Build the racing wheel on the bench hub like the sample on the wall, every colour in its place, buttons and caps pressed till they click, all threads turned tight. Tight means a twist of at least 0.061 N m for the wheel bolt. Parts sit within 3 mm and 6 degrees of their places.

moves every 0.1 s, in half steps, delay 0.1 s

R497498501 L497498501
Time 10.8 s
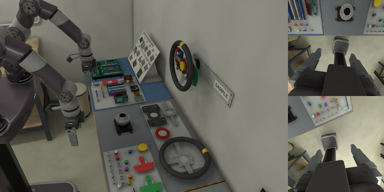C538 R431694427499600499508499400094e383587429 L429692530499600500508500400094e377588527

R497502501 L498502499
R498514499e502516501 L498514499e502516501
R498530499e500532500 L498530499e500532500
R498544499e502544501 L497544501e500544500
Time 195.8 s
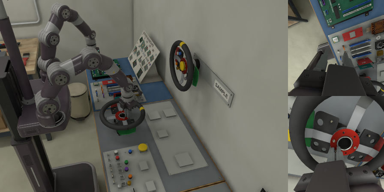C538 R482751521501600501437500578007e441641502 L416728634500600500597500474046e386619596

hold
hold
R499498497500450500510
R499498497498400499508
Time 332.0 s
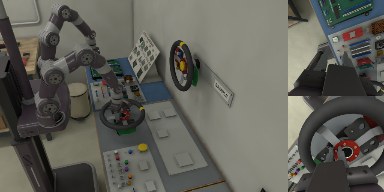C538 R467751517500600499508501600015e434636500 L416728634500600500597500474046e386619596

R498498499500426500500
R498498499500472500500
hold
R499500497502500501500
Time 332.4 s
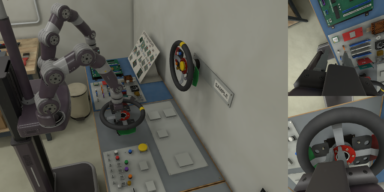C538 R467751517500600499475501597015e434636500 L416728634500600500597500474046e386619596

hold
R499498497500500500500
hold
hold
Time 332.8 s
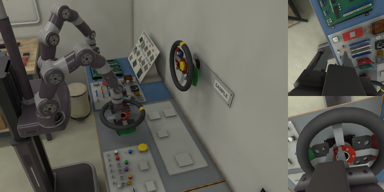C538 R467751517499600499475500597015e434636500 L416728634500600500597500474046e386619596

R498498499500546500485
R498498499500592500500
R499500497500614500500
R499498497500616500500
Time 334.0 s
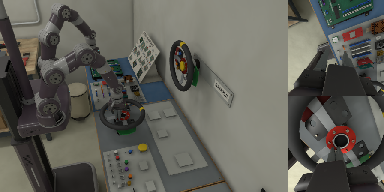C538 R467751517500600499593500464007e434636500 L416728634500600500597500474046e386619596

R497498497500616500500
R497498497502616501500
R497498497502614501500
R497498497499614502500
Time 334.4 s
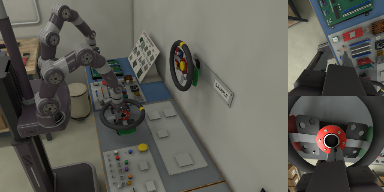C538 R467751517500600500536500407007e434636500 L416728634500600500597500474046e386619596

R497498497499616502500
R497498497500616500500
R497498497500614500500
R499498497500610500500
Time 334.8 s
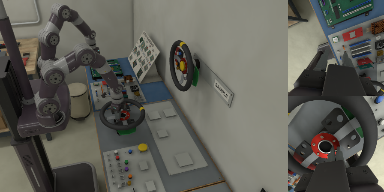C538 R467751517500600499456499410007e434636500 L416728634500600500597500474046e386619596

R499498497500586500500
R499498497500478500500
hold
hold
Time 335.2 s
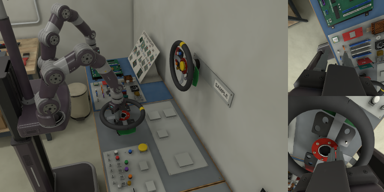C538 R467751517500600499447499415007e434636500 L416728634500600500597500474046e386619596

hold
hold
R497498497500500500517
hold
hold
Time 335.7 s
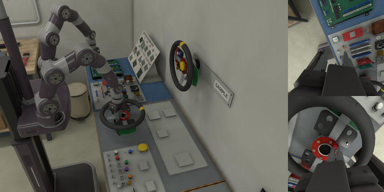C538 R467751517500600499447499415021e434636500 L416728634500600500597500474046e386619596

R498500499
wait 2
R499496497
R499486497
R500472494
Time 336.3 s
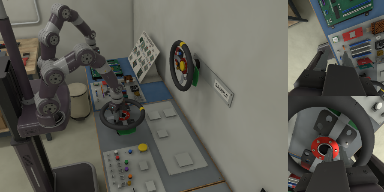C538 R467750517500600499447499415024e433635500 L416728634500600500597500474046e386619596

R502456479500504500500
R509446456500508500500
R517450423502514501500
R522462394500520500500
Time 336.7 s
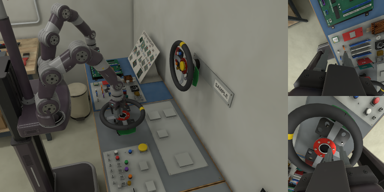C538 R469741509500600500443500418024e430629493 L416728634500600499597500474046e386619596

R526480372500524500500
R529496365500526500500
R529514365498528499500
R528530369498528499500
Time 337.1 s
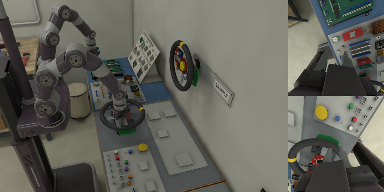C538 R475739483500600501429500430024e432628479 L416728634500600500597500474046e386619597

R526550374498526499500
R523566382496526498500
R520578400496524498500
R516580420498520499500
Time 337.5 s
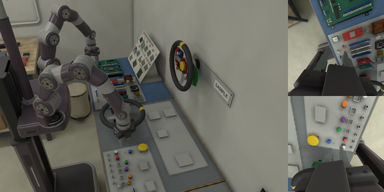C538 R479750461500600501418500443024e439634469 L416728634500600500597500474046e386619597

R509570447498512499500
R504556469496506498500
R499536487
R498520495499502497500
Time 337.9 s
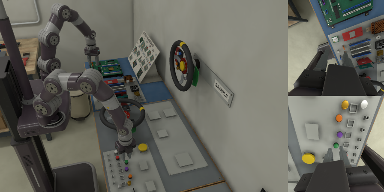C538 R481764452499600500414500449024e447647461 L416728634500600500597500474046e386619596

hold
hold
hold
hold
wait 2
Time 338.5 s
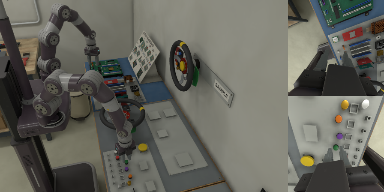C538 R481765451500600500413500450024e447648460 L416728634500600500597500474046e386619596

hold
R499498502
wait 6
R498504499500500500506
R497510497
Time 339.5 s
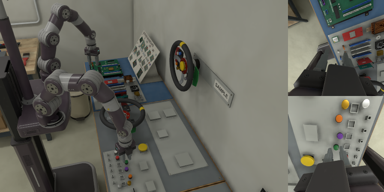C538 R481765452500600500414500450024e448648461 L416728634500600500597500474046e386619596

R497514497
R499516497
R501514498
R498510499
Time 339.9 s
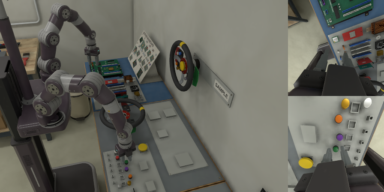C538 R481768451500600500413500450030e449650460 L416728634500600500597500474046e386619596

hold
hold
hold
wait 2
R500498500500500500470
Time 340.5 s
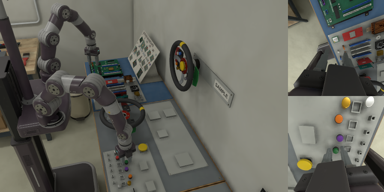C538 R481769451500600500414500450030e449651460 L416728634500600500597500474046e386619596

hold
hold
hold
R498494499
R498484499
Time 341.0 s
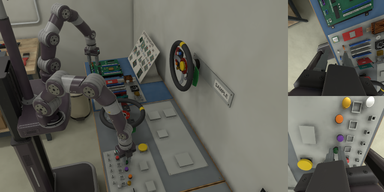C538 R481769451500600500414500450016e449651460 L416728634500600500597500474046e386619596

R497462501
R497436503
R498416514
R500404530499498502500
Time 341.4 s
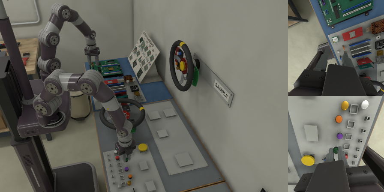C538 R481760452501600500413501450016e444642462 L416728634500600500597500474046e386619596

R503404555499496502500
R506414580501494503500
R507428598502492501500
R507442609502492501500
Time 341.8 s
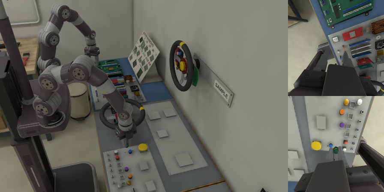C538 R483741464500600499415500447016e437631472 L416728634500600500597500474046e386619596

R509454616502494501500
R507466620504494502500
R506484617504492502500
R504506612502492501500
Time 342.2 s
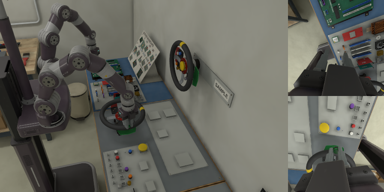C538 R485733488500600499418499443016e435629484 L416728634500600500597500474046e386619596

R505530593
R506552565503496499500
R505562535
R504558512
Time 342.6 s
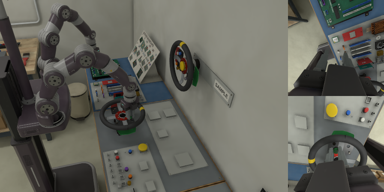C538 R486740505500600499420499440016e440635492 L416728634500600500597500474046e386619596

R500544500
R499526497
R499512497
hold
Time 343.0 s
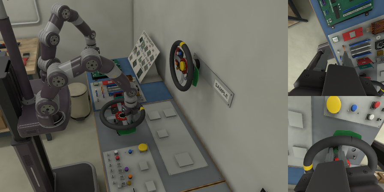C538 R487748506500600500420500440016e443639493 L416728634500600500597500474046e386619596

hold
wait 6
R497500497
R498500495
R500502496
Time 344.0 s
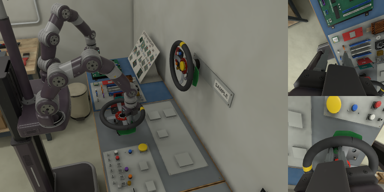C538 R487749505500600500420500440016e443639493 L416728634500600500597500474046e386619596

R499504497
R498506499
R498508499
hold
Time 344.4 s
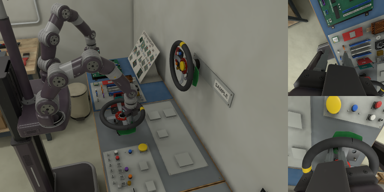C538 R487750505500600500420500440016e444640493 L416728634500600500597500474046e386619596

hold
hold
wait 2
R498504499
R498510499
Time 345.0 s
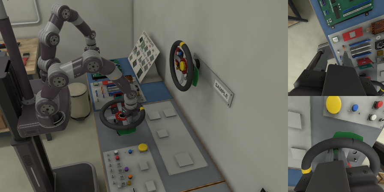C538 R487751505500600500420500440016e444641493 L416728634500600500597500474046e386619596

R498514499
R497514497
R497520497
R497524497
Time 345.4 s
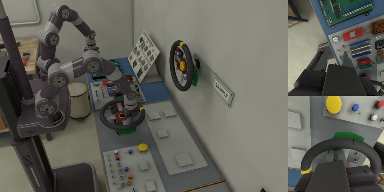C538 R487752505501600500420501440016e445641493 L415728634500600500597499474046e386619597

hold
hold
R496510498
R496502498
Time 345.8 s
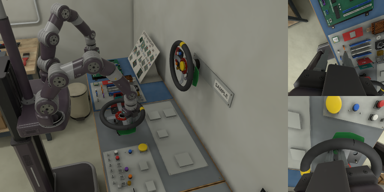C538 R487752505500600500420500440017e445642493 L416728634500600500597500474046e386620597

R496496498
R496492498
hold
hold
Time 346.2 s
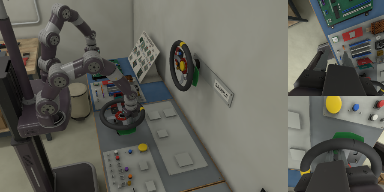C538 R487752505500600500420500440017e444641493 L416728634500600500597500474046e386619596

hold
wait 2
R496498498
hold
hold
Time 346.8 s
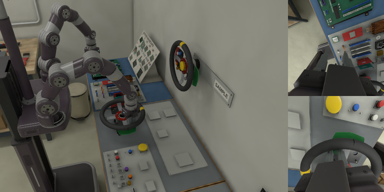C538 R487752505500600500420500440017e444641493 L416728634500600500597500474046e386619596

hold
R498498499500500500500
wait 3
R498498499500500500510
R498494499500500500507
R496492498
hold
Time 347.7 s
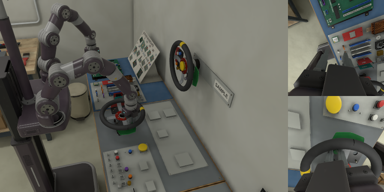C538 R487752505500600500420500440017e444642493 L416728634500600500597500474046e386619596

hold
hold
hold
hold
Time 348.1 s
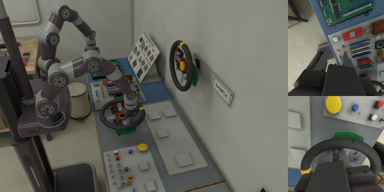C538 R487751505500600500420500440024e444641493 L416728634500600500597500474046e386619596

R501498498
R498488499
R496472498
R495448496
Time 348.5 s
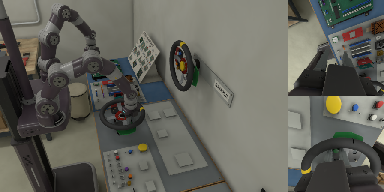C538 R487751505500600500420500440024e444640493 L416728634500600500597500474046e386619596

R495430487500502500500
R494430461500506500500
R493446432500512500500
R494476404499518502500
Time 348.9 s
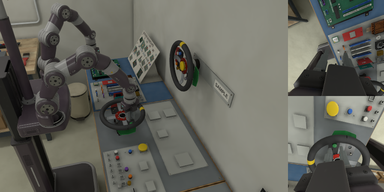C538 R486737500501600500419501442024e436631487 L416728634500600500597500474046e386619596

R493506385499520502500
R494528377499520502500
R494538378500520500500
R492546382498520499500
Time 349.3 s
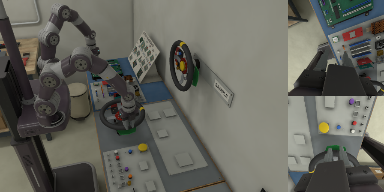C538 R485739477500600501411500454024e438632475 L416728634500600500597500474046e386619596

R490554383498522499500
R489556385498522499500
R489558390498520499500
R491560406498516499500
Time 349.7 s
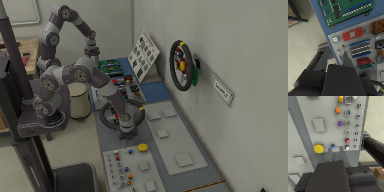C538 R483748457500600501406500466024e441637465 L416728634500600500597500474046e386619596

R494560424498514499500
R495556450
R495546474496506498500
R497530490
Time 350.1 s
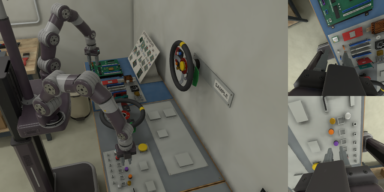C538 R482760441500600501403500475024e445646455 L416728634500600500597500474046e386619596

R499514497
hold
R497502501
hold
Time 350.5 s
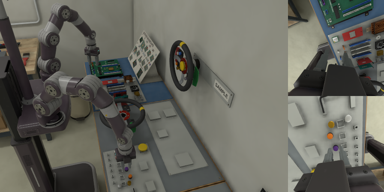C538 R482765440500600500403500476024e447649454 L416728634500600500597500474046e386619596

hold
R498498499
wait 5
R499502502500500500506
R501508503
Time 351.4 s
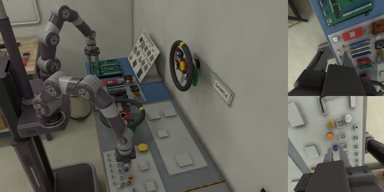C538 R482765440500600500403500476024e447650454 L416728634500600500597500474046e386619596

R499514502
R499518502
R498514499
R498508499
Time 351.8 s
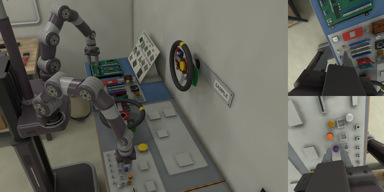C538 R482769440500600500403500476030e448652453 L416728634500600500597500474046e386619596

R498502499
hold
hold
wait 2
R498498499500500500470
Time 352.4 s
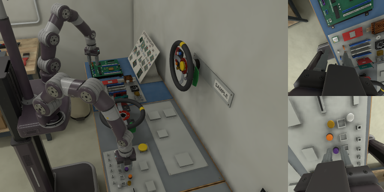C538 R482769440500600500403500476030e449653453 L416728634500600500597500474046e386619596

hold
hold
hold
R499494502
R499482502
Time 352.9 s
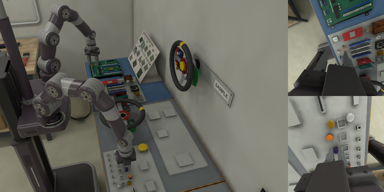C538 R482769440500600500403500476016e449653453 L416728634500600500597500474046e386619596

R497460501
R497434503
R495414517502502501500
R490402539502506501500
